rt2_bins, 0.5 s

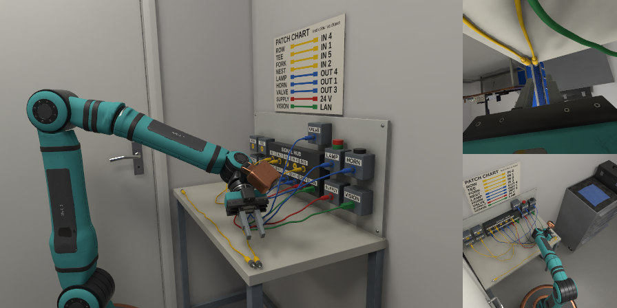R 454 -405 66, -21 -79 -57, 97 -24 -1, 25. Camera 63 -1054 406, 45 88 -18, 89 -46 -3

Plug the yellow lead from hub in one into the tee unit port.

0 130 128 109 129 126 126 196
